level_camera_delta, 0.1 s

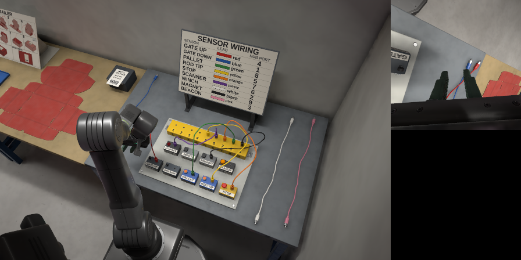R -367 1152 661, -53 85 -1, -84 -53 -12, 27. Base. Camera 2116, -5 84 54, 100 6 0

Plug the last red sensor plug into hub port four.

R443513532470521498500 B500500500
